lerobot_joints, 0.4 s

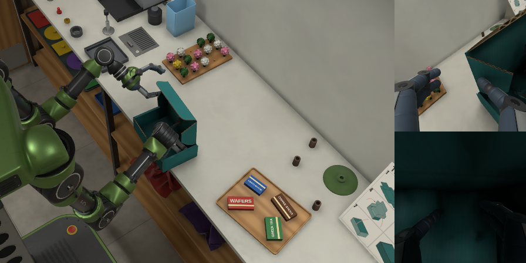R joints -14 9 96 33 -75 92, 602 -50 22, 45 -3 -89, 3 -100 5, 72, tips 0 -44 146, 12 44 147, -12 46 147. L joints 6 10 109 53 -95 25, 647 125 188, 84 -40 -37, -54 -71 -45, 68, tips 0 41 146, 12 -44 147, -12 -44 146. Torso joints 590. Base. Camera -76 -942 1679, 38 44 -81, 80 -60 5
{"right_j1.pos": -14.1, "right_j2.pos": 9.3, "right_j3.pos": 96.3, "right_j4.pos": 32.6, "right_j5.pos": -75.3, "right_j6.pos": 92.2, "right_grip.pos": 57, "right_thumb_x.pos": 0.0, "right_thumb_y.pos": -44.3, "right_thumb_z.pos": 146.0, "right_index_x.pos": 11.5, "right_index_y.pos": 44.5, "right_index_z.pos": 146.6, "right_middle_x.pos": -11.5, "right_middle_y.pos": 45.6, "right_middle_z.pos": 146.6, "left_j1.pos": 5.8, "left_j2.pos": 10.1, "left_j3.pos": 108.8, "left_j4.pos": 52.6, "left_j5.pos": -95.0, "left_j6.pos": 24.7, "left_grip.pos": 54, "left_thumb_x.pos": 0.0, "left_thumb_y.pos": 41.1, "left_thumb_z.pos": 145.9, "left_index_x.pos": 11.5, "left_index_y.pos": -44.0, "left_index_z.pos": 146.6, "left_middle_x.pos": -11.5, "left_middle_y.pos": -43.8, "left_middle_z.pos": 146.2, "t1.pos": 590.3, "forward.pos": 0.0, "left.pos": 0.0, "turn_left.pos": 0.0}

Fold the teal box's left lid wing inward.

{"right_j1.pos": -14.1, "right_j2.pos": 9.3, "right_j3.pos": 93.9, "right_j4.pos": 32.5, "right_j5.pos": -73.9, "right_j6.pos": 91.4, "right_grip.pos": 58, "right_thumb_x.pos": 0.0, "right_thumb_y.pos": -47.8, "right_thumb_z.pos": 146.8, "right_index_x.pos": 11.5, "right_index_y.pos": 44.9, "right_index_z.pos": 146.9, "right_middle_x.pos": -11.5, "right_middle_y.pos": 39.4, "right_middle_z.pos": 147.6, "left_j1.pos": -6.8, "left_j2.pos": 2.2, "left_j3.pos": 110.0, "left_j4.pos": 49.2, "left_j5.pos": -57.1, "left_j6.pos": 56.8, "left_grip.pos": 60, "left_thumb_x.pos": 0.0, "left_thumb_y.pos": 48.8, "left_thumb_z.pos": 145.8, "left_index_x.pos": 11.5, "left_index_y.pos": -44.3, "left_index_z.pos": 146.6, "left_middle_x.pos": -11.5, "left_middle_y.pos": -44.1, "left_middle_z.pos": 146.2, "t1.pos": 589.2, "forward.pos": -0.1, "left.pos": 0.0, "turn_left.pos": 0.0}
